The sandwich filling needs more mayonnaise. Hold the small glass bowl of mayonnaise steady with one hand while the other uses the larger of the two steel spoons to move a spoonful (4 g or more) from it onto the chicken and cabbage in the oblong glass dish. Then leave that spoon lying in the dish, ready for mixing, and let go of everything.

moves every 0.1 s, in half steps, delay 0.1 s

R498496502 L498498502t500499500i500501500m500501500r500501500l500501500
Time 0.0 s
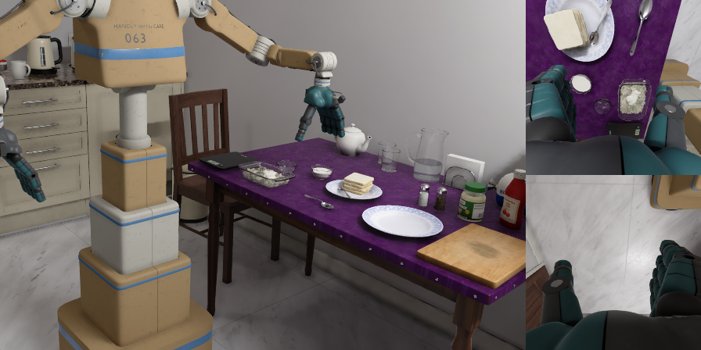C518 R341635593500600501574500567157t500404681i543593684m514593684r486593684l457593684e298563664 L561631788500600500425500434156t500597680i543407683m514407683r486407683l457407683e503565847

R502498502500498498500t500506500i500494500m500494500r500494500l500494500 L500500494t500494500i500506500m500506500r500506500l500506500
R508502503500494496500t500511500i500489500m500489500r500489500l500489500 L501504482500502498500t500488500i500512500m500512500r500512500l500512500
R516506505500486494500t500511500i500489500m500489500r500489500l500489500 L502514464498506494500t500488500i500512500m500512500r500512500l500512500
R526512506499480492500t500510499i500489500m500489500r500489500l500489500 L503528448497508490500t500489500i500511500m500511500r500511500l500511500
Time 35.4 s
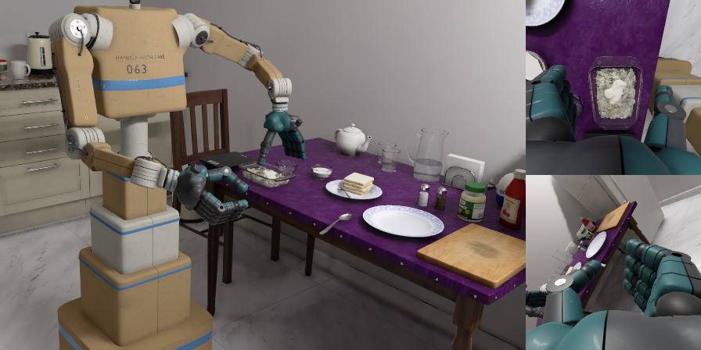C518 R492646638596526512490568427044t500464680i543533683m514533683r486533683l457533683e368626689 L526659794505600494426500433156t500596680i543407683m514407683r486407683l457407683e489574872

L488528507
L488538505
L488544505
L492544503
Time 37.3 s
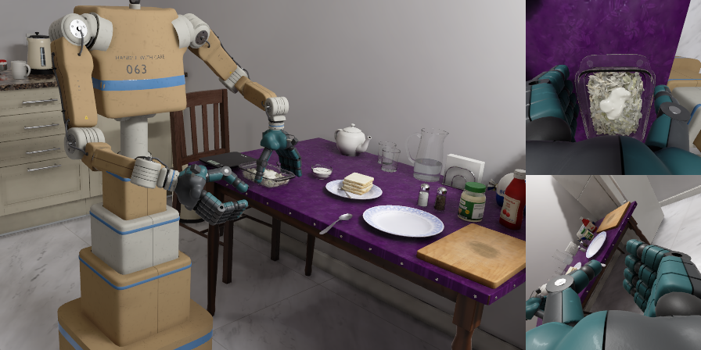C518 R492646638596526512490568427044t500464680i543533683m514533683r486533683l457533683e368626689 L524677796505600495425501433153t500591681i543412684m514412684r486412684l457412684e476597867

Lt500501500i500505500m500505500r500505500l500505500
Li500504500m500504500r500504500l500504500
Li500504500m500504500r500504500l500504500
Li500504500m500504500r500504500l500504500
Li500504500m500504500r500504500l500504500
Li500504500m500504500r500504500l500504500
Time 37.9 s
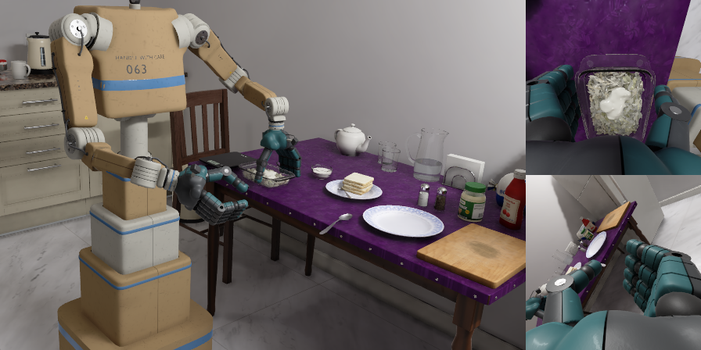C518 R492646638596526512490568427044t500464680i543533683m514533683r486533683l457533683e368626689 L524677796505600496425501433146t500592680i543421684m514421684r486421684l457421684e476597867

Li500504500m500504500r500499500l500499500
Li500504500m500499500
Li500504500
L496496500
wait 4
Lt500494502i500502500m500502500r500502500l500502500
Lt500483505i500506501m500506501r500506501l500506501
Lt500471507i500511502m500511502r500511502l500511502
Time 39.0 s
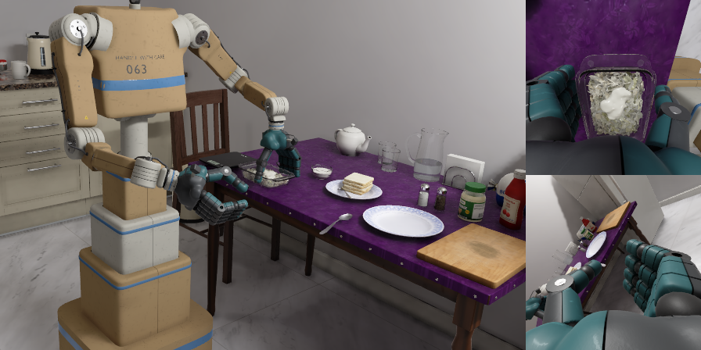C518 R492646638596526512490568427044t500464680i543533683m514533683r486533683l457533683e368626689 L524677796505600495425500434144t500592681i543422684m514422684r486422684l457422684e476597867

Lt500470507i500512502m500512502r500512502l500512502
Lt500471506i500513502m500514502r500514502l500514502
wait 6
L498498498
L502498494
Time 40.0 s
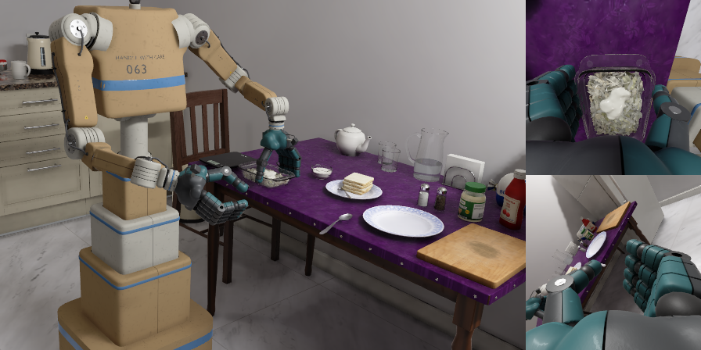C518 R492646638596526512490568427044t500464680i543533683m514533683r486533683l457533683e368626689 L524677796505600495425500434139t500588682i543423684m514423684r486423684l457423684e476597867

L505496488
L509496481500498500500
L510498475
L514498471
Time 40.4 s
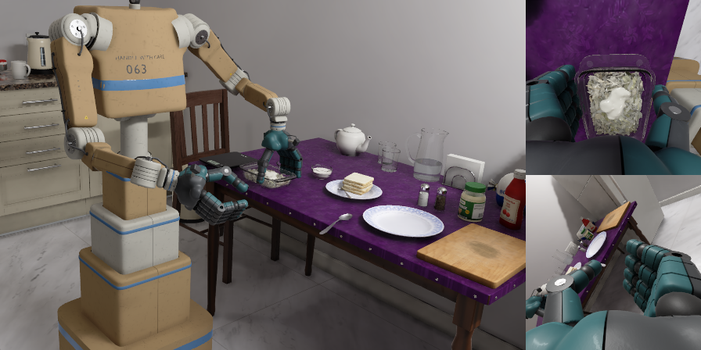C518 R492646638596526512490568427044t500464680i543533683m514533683r486533683l457533683e368626689 L526677793504600495426500433139t500588682i543423684m514423684r486423684l457423684e476599865

L518496465
L523498458
L527498452
L529498448
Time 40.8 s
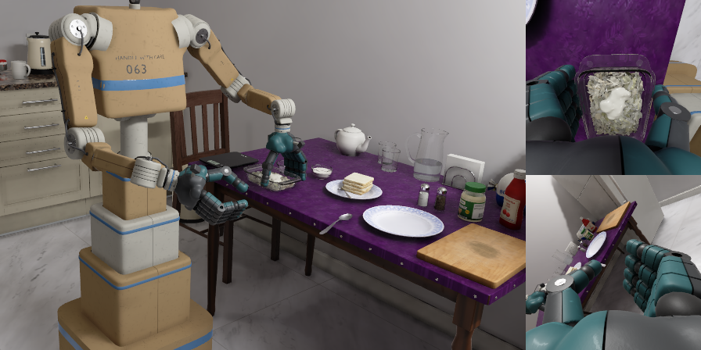C518 R492646638596526512490568427044t500464680i543533683m514533683r486533683l457533683e368626689 L530677786504600496426500433139t500588682i543423684m514423684r486423684l457423684e479606857

L530498444
L530498444
L530498444
L530498444
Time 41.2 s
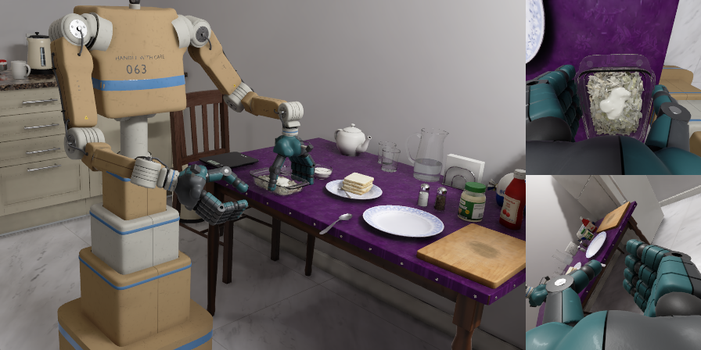C518 R492646638596526512490568427044t500464680i543533683m514533683r486533683l457533683e368626689 L537677774504600496426500433139t500588682i543423684m514423684r486423684l457423684e483612844

L530498444
L530498444
L530498444t500473506m500514502r500514502l500514502
L530498444
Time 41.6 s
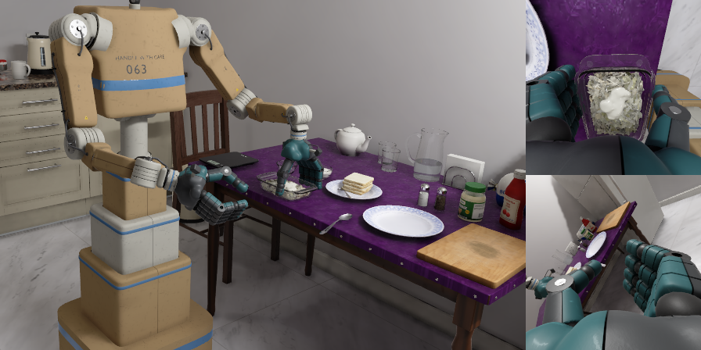C518 R492646638596526512490568427044t500464680i543533683m514533683r486533683l457533683e368626689 L544677762504600496426500433139t500588682i543423684m514423684r486423684l457423684e487616830

L530498444
L530498444
L528498446
L528498446
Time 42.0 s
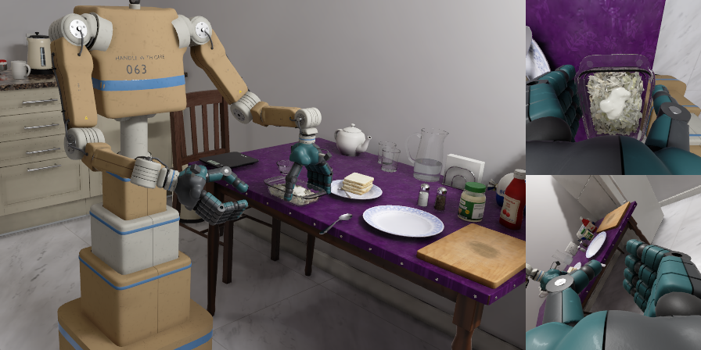C518 R492646638596526512490568427044t500464680i543533683m514533683r486533683l457533683e368627689 L551677750504600496426500433139t500588682i543423684m514423684r486423684l457423684e491617815

L529498448
L527498452
L521498458
L520498463498500498500
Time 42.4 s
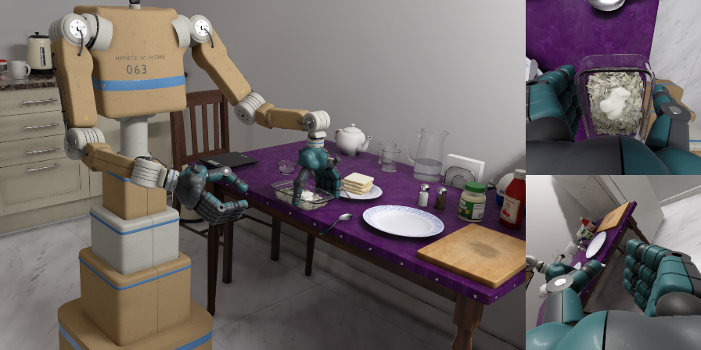C518 R492646638596526512490568427044t500464680i543533683m514533683r486533683l457533683e368627689 L558677740504600496426500433139t500588682i543423684m514423684r486423684l457423684e496615802

L516498469
L512498475
L509498481
L505498488
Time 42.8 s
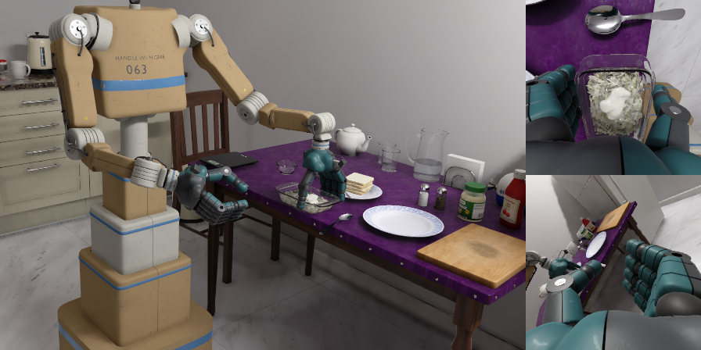C518 R492646638596526512490568427044t500464680i543533683m514533683r486533683l457533683e368627689 L562677733505600495426500433139t500588682i543423684m514423684r486423684l457423684e498613795

L502498494
L500498496
hold
Lt500474506
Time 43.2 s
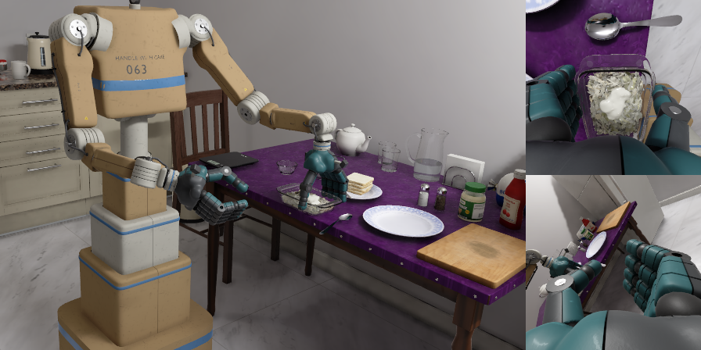C518 R492646638596526512490568427044t500464680i543533683m514533683r486533683l457533683e368627689 L562677732505600495426500433139t500588682i543423684m514423684r486423684l457423684e499612793

hold
Lt500487503i500506501m500507501r500507501l500507501
Lt500499500i500499500m500499500r500499500l500499500
Lt500501500
Lt500501501i500498500m500498500r500498500l500498500
Lt500501501i500498500m500498500r500498500l500498500
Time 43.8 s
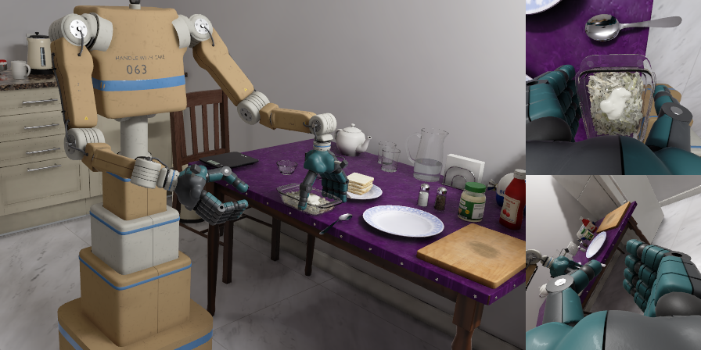C518 R492646638596526512490568427044t500464680i543533683m514533683r486533683l457533683e368627689 L562677732505600495426501433143t500590680i543422684m514422684r486422684l457422684e498612792

Lt500501501i500497500m500497500r500497500l500497500
Lt500503501i500487500m500487500r500487500l500487500
Lt500503500i500489500m500489500r500489500l500489500
Lt500504499
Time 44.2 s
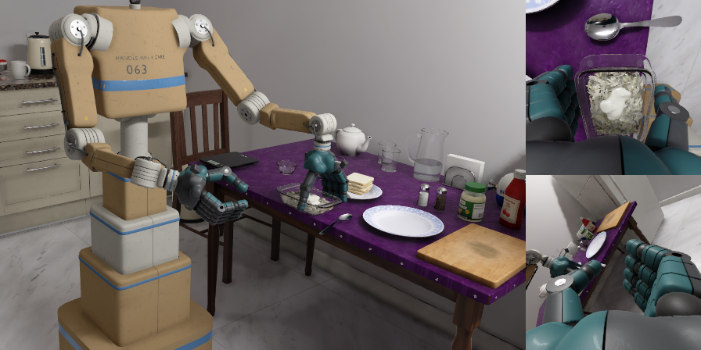C518 R492646638596526512490568427044t500464680i543533683m514533683r486533683l457533683e368627689 L562678732505600495426500433151t500593681i543417684m514417684r486417684l457417684e499612793

Li500496500m500496500r500496500l500496500
hold
Lt500501500
hold
hold
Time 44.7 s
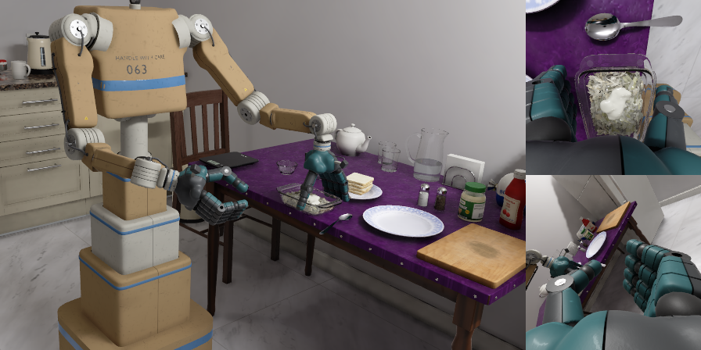C518 R492646638596526512490568427044t500464680i543533683m514533683r486533683l457533683e368627689 L562678732505600495426500433156t500597680i543407684m514407684r486407684l457407684e499612793

L496492500t500499500
L496484500
L498474502
L498462502
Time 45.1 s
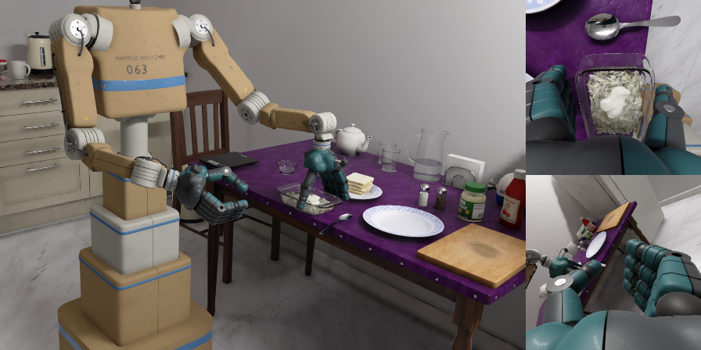C518 R492646638596526512490568427044t500464680i543533683m514533683r486533683l457533683e368627689 L562676732505600495426500433156t500596680i543407684m514407684r486407684l457407684e499612793

L498452504
L498442506
L499442512
L499450518
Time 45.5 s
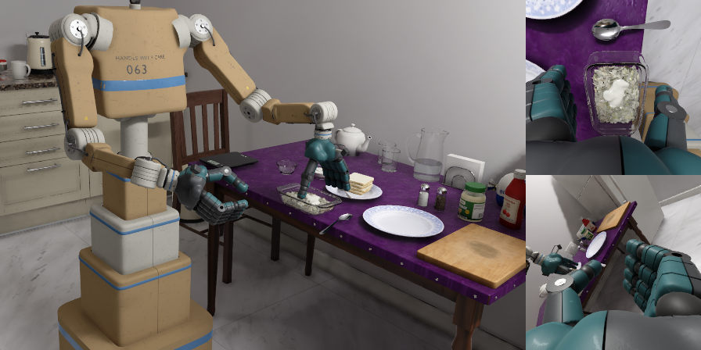C518 R492646638596526512490568427044t500464680i543533683m514533683r486533683l457533683e368627689 L562666733505600495426500433156t500596680i543407684m514407684r486407684l457407684e501611795

L499462520
L499472520
L497484514
hold
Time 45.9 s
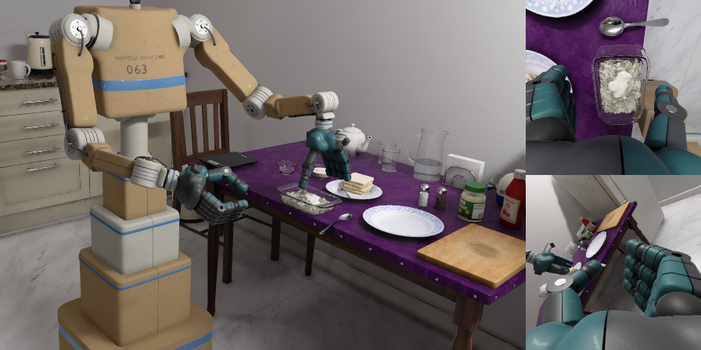C518 R492646638596526512490568427044t500464680i543533683m514533683r486533683l457533683e368627689 L563659737505600495426500433156t500596680i543407684m514407684r486407684l457407684e503608800

hold
hold
hold
L499492514498500500500t500497500i500503500m500503500r500503500l500503500
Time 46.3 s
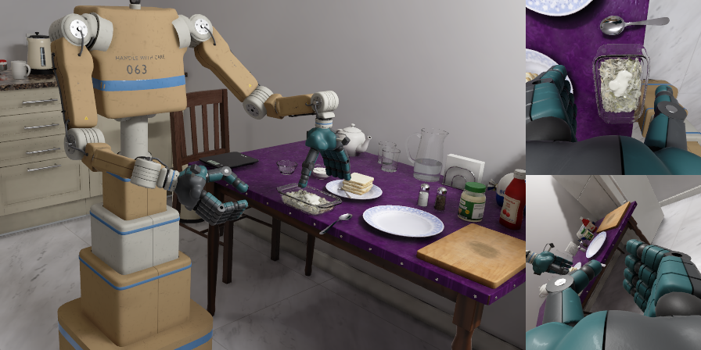C518 R492646638596526512490568427044t500464680i543533683m514533683r486533683l457533683e368627689 L563659737505600495426500433156t500596680i543407684m514407684r486407684l457407684e503608800

L502490530498502498500t500491500i500508500m500508500r500508500l500508500
L503488552496504496500t500488500i500511500m500511500r500511500l500511500
L507486570494506496500t500489500i500511500m500511500r500511500l500511500
L510486592492506497500t500489499i500511499m500511499r500511499l500511499
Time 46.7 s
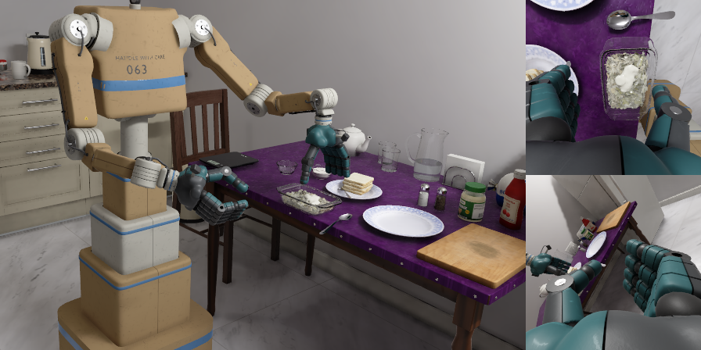C518 R492646638596526512490568427044t500464680i543533683m514533683r486533683l457533683e368627689 L564657745506600492424500435146t500588681i543416684m514416684r486416684l457416684e504608808

L511486604492508495500t500497500i500499500m500499500r500499500l500499500
L511490611492508495500t500493501i500502500m500502500r500502500l500502500
L511494609492508495500t500499500i500502500m500502500r500502500l500502500
L511496609492508495500t500496500
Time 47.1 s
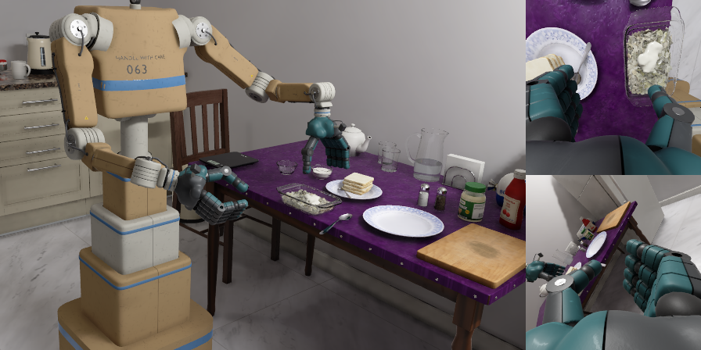C518 R492646638596526512490568427044t500464680i543533683m514533683r486533683l457533683e368627689 L567656767509599486420499439134t500581681i543420684m514420684r486420684l457420684e504599834

L511498609492508495500i500504500m500504500r500504500l500504500
L511500611492508495500t500496500i500501500m500501500r500501500l500501500
L511500609492508495500t500485502i500506501m500506501r500506501l500506501
L511502605491508493500t500500499i500500499m500500499r500500499l500500499
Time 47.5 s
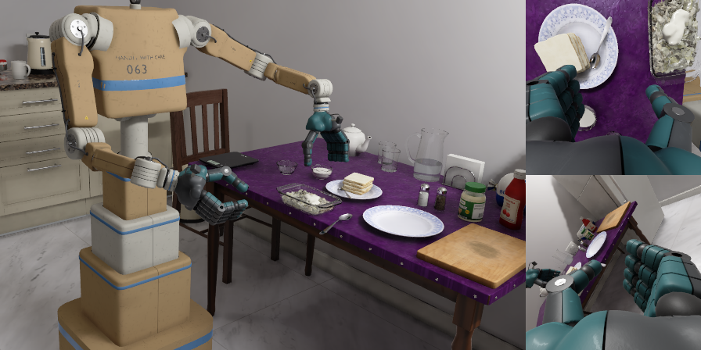C518 R492646638596526512490568427044t500464680i543533683m514533683r486533683l457533683e368626689 L569657790512597479417498445126t500577681i543425684m514425684r486425684l457425684e501582857

L511504603491508493500t500491501i500504500m500504500r500504500l500504500
L511506603494508494500t500505498i500499499m500499499r500499499l500499499
L509504600494508494500
L508504588494506494500
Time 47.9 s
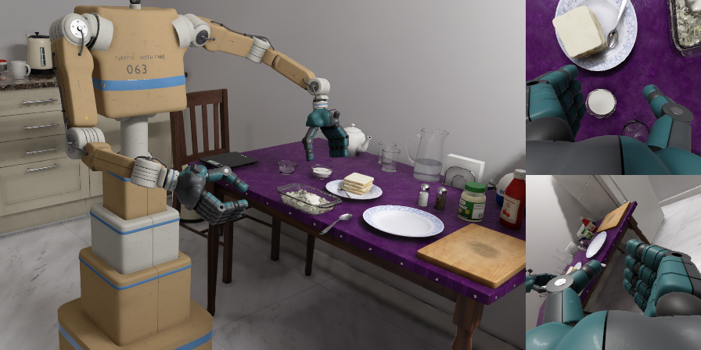C518 R492646638596526512490568427044t500464680i543533683m514533683r486533683l457533683e368626689 L573659812514595472413499450119t500572681i543427684m514427684r486427684l457427684e497565869

L505504574494506494500
L502502554t500502500
L500498534500502498500
L499496514
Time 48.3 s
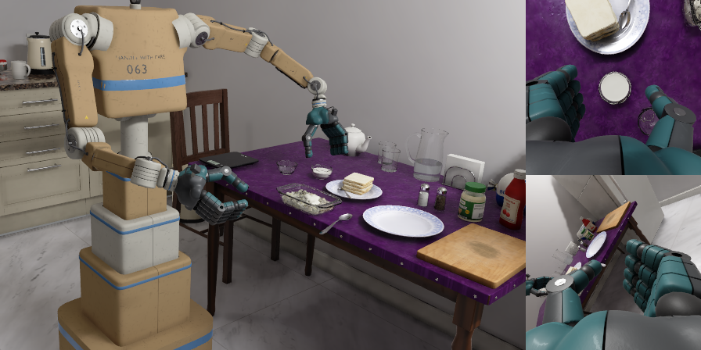C518 R492646638596526512490568427044t500464680i543533683m514533683r486533683l457533683e368626689 L574660826516593468411499454124t500576680i543426683m514426683r486426683l457426683e494560872

L496496504
L496496500500500500500
hold
L496494500
L496496500t500497500i500503500m500503500r500503500l500503500
L494502498t500495500i500506500m500506500r500506500l500506500
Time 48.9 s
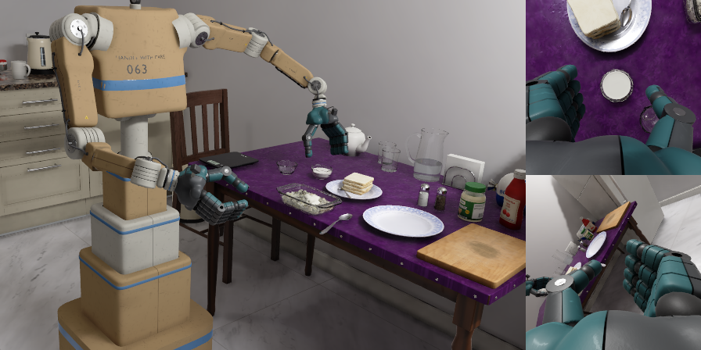C518 R492646638596526512490568427044t500464680i543533683m514533683r486533683l457533683e368626689 L575660828516593468411499454125t500577680i543426683m514426683r486426683l457426683e494559873

L492512497
L492524495t500495500i500506500m500506500r500506500l500506500
L490536495t500495500i500506500m500506500r500506500l500506500
L492542497500502498500t500495500i500506500m500506500r500506500l500506500
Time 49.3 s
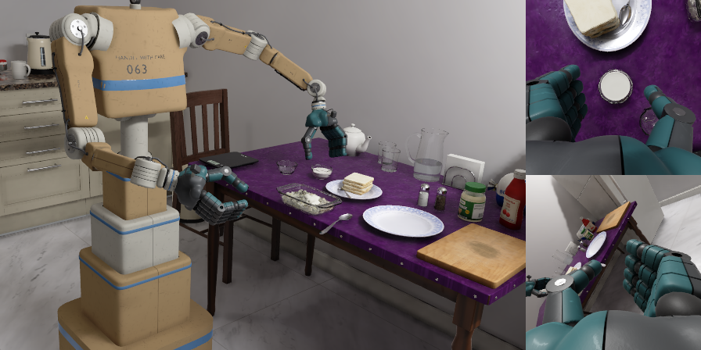C518 R492646638596526512490568427044t500464680i543533683m514533683r486533683l457533683e368626689 L574664827516593468411499454115t500573680i543432683m514432683r486432683l457432683e493564872

L494544498t500495500i500506500m500506500r500506500l500506500
L494542498t500495500i500506500m500506500r500506500l500506500
L494536498t500495500i500506500m500506500r500506500l500506500
L496526500t500495500i500506500m500506500r500506500l500506500
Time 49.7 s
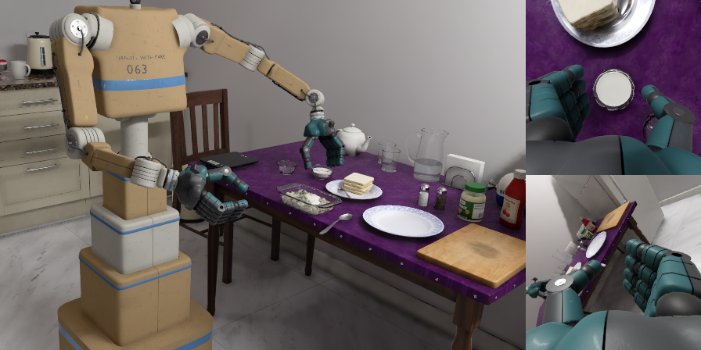C518 R492646638596526512490568427044t500464680i543533683m514533683r486533683l457533683e368626689 L573674826516593468411500455104t500568680i543439683m514439683r486439683l457439683e491575870

L498516500t500494500i500506500m500506500r500506500l500506500
L498504500t500494500i500506500m500506500r500506500l500506500
Lt500494500i500505500m500505500r500505500l500505500
Lt500494500i500505500m500505500r500505500l500505500
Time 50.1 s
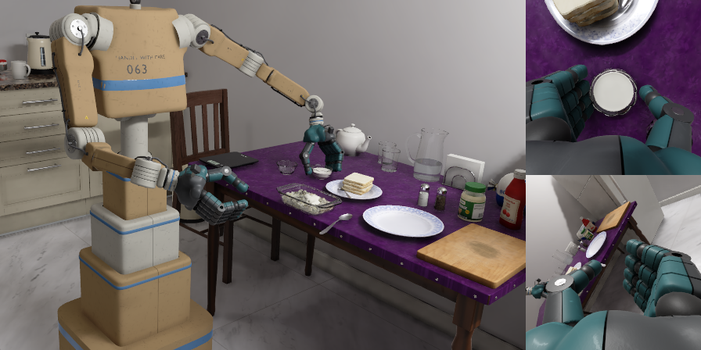C518 R492646638596526512490568427044t500464680i543533683m514533683r486533683l457533683e368626689 L573679826516593468411500455092t500563680i543445683m514445683r486445683l457445683e490580868

Lt500494500i500505500m500505500r500505500l500505500
Lt500495500i500505500m500505500r500505500l500505500
L496496500t500495500i500505500m500499500r500505500l500505500
Lt500499500i500505500r500505500l500505500
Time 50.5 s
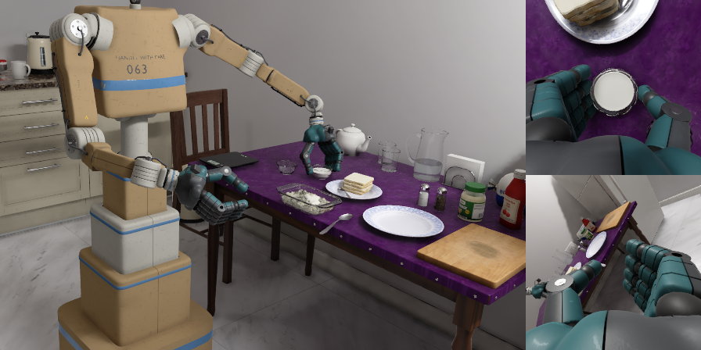C518 R492646638596526512490568427044t500464680i543533683m514533683r486533683l457533683e368626689 L573679826516593468411500455081t500558680i543451683m514451683r486451683l457451683e490580868

Li500505500m500498500r500505500l500505500
hold
Li500505500r500505500l500505500
Lt500499500i500505500r500505500l500505500
hold
Li500505500r500505500l500505500
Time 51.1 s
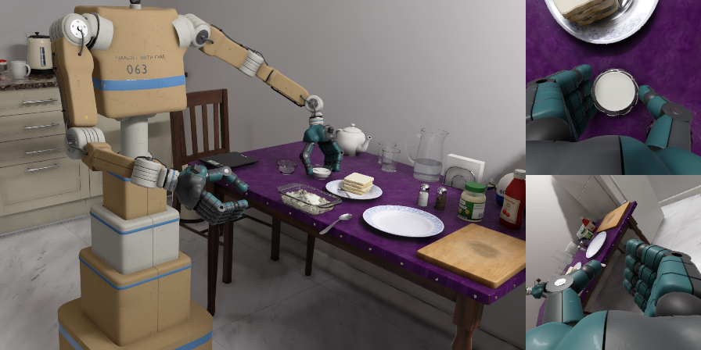C518 R492646638596526512490568427044t500464680i543533683m514533683r486533683l457533683e368626689 L573679826516593468411500455081t500559680i543453683m514453683r486453683l457453683e490580868

Lt500499500
Li500505500r500505500l500505500
Li500501500m500501500r500501500l500501500
Lt500488500i500504500m500504500r500504500l500504500
Lt500477498i500508499m500508499r500508499l500508499
Lt500469496i500512498m500512498r500512498l500512498
L498490500
L498484500t500470496i500513498m500514498r500514498l500513498
L498474496
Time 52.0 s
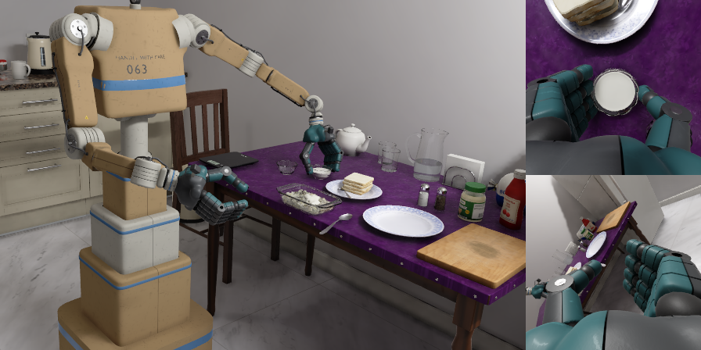C518 R492646638596526512490568427044t500464680i543533683m514533683r486533683l457533683e368626689 L573679826516593468411500455077t500557680i543454684m514454684r486454684l457454684e490580868

L496466494
L495456488
L493452478500504498500
L492448468500506498500
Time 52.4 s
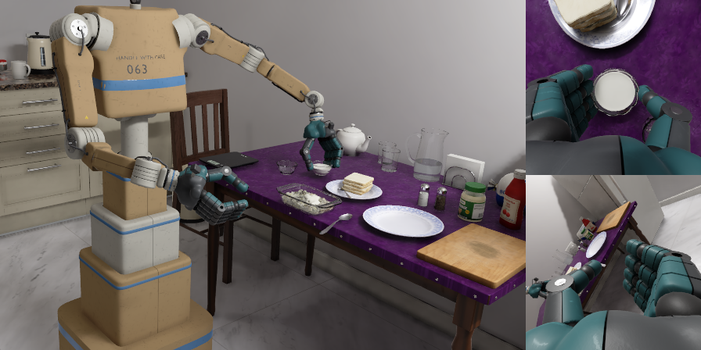C518 R492646638596526512490568427044t500464680i543533683m514533683r486533683l457533683e368626689 L573673825517593468411500455077t500557680i543454684m514454684r486454684l457454684e491574871

L493448458500508498500
L496454446498510496500
L496462434498512496500
L497470426500512494500
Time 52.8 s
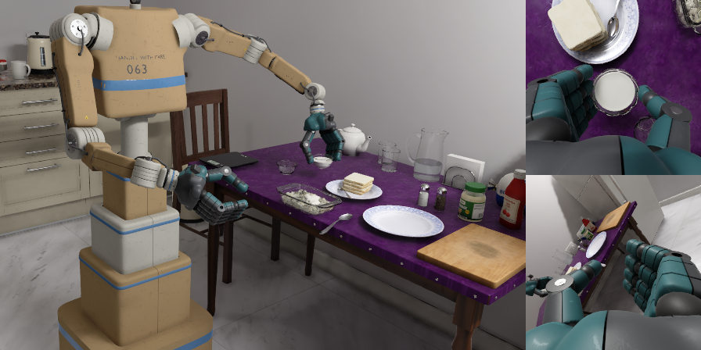C518 R492646638596526512490568427044t500464680i543533683m514533683r486533683l457533683e368626689 L572664816517593467408502460077t500557680i543454684m514454684r486454684l457454684e493566871

L501476420500514494500
L504484418498514494500
L508490417498514494500
L513494419500516494500
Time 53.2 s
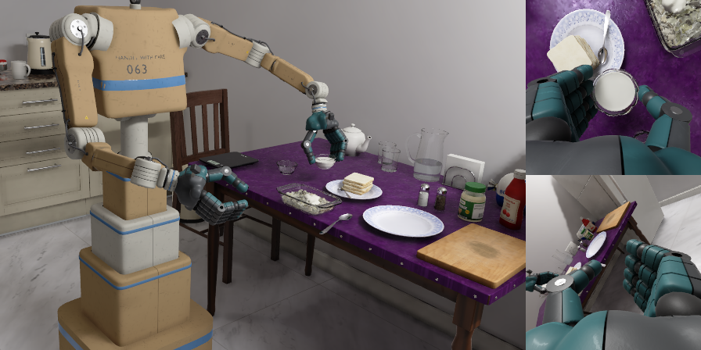C518 R492646638596526512490568427044t500464680i543533683m514533683r486533683l457533683e368626689 L573659799517592465405506469077t500557680i543454684m514454684r486454684l457454684e496572867

L517494421500514494500
L523494424498514494500
L527496428498514494500
L532496432500512494500
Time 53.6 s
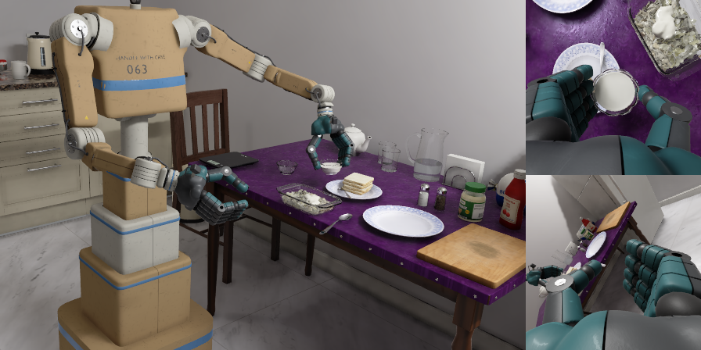C518 R492646638596526511490568427044t500464680i543533683m514533683r486533683l457533683e368627689 L577659782517591463403510480077t500557680i543454684m514454684r486454684l457454684e500585856

L536494433500512494500
L540494435500512494500
L542494437500512494500
L540494437499512492500
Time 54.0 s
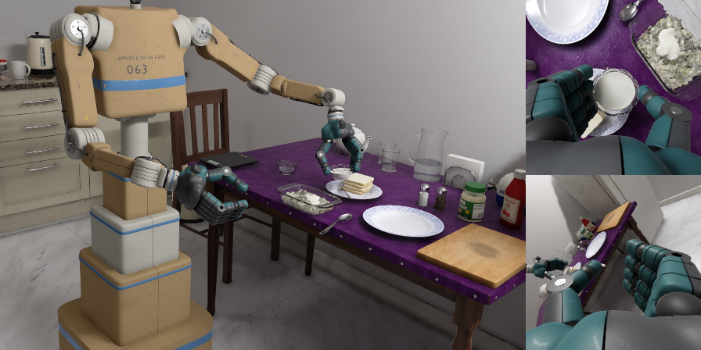C518 R492646638596526511490568427044t500464680i543533683m514533683r486533683l457533683e368627689 L586659767516590461401513490077t500557680i543454684m514454684r486454684l457454684e506594839

L540494439499512492500
L536494445500510494500
L531492450500510494500
L523494460500508494500
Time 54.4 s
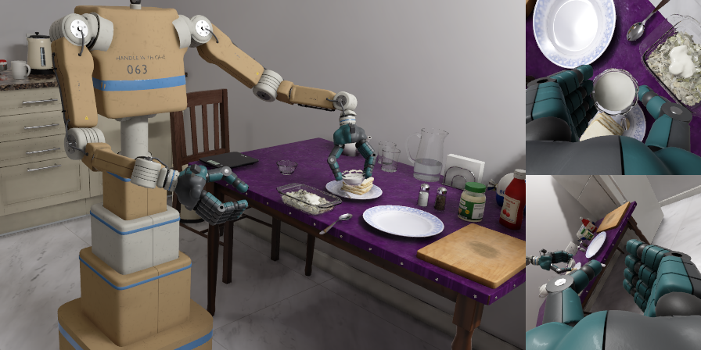C518 R492646638596526511490568427044t500464680i543533683m514533683r486533683l457533683e368627689 L595660754516590459401517499077t500557680i543454684m514454684r486454684l457454684e511595821

L518494471500506496500
L513494479
L507492485500502496500
hold
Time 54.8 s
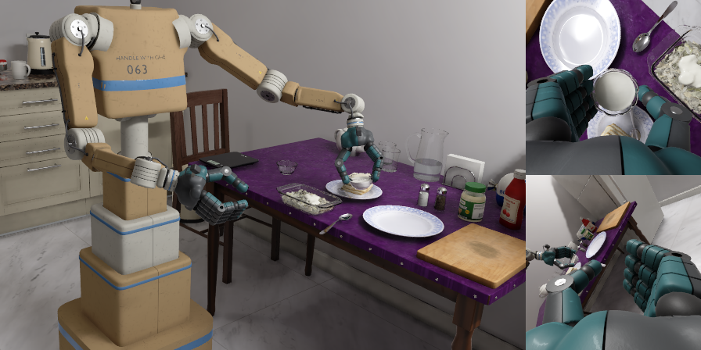C518 R492646638596526512490568427044t500464680i543533683m514533683r486533683l457533683e368627689 L600660746515589458402519504077t500557680i543454684m514454684r486454684l457454684e515593811

hold
hold
hold
L498492500
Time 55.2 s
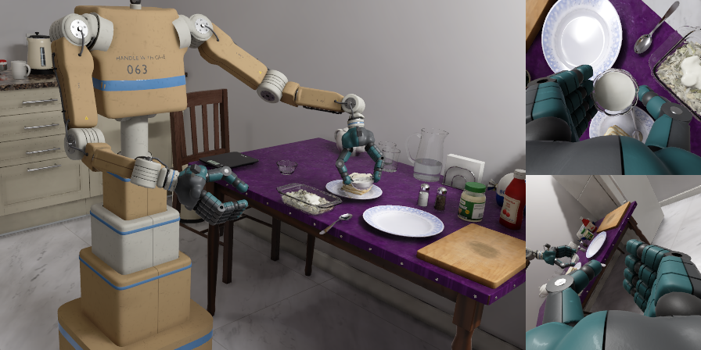C518 R492646638596526512490568427044t500464680i543533683m514533683r486533683l457533683e368627689 L601660745516589458402520504077t500557680i543454684m514454684r486454684l457454684e515594810

hold
hold
hold
Re507506491 Le505504486
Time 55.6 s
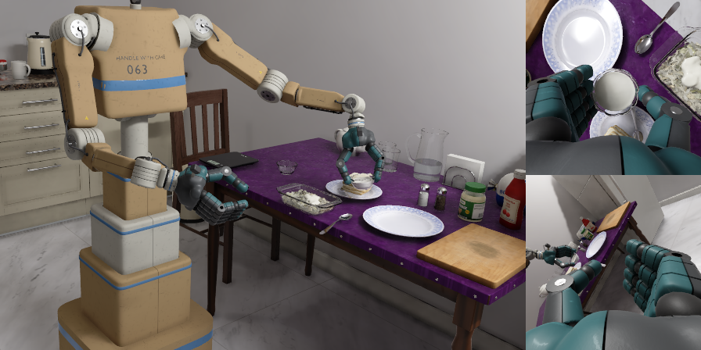C518 R492646638596526512490568427044t500464680i543533683m514533683r486533683l457533683e368627689 L601659745516589458402520504077t500557680i543454684m514454684r486454684l457454684e515593810

hold
R498496500e507512491 Le509508489
R498492500e507514491 L496490500500500500500e507508489
Re507516491 Le507512489
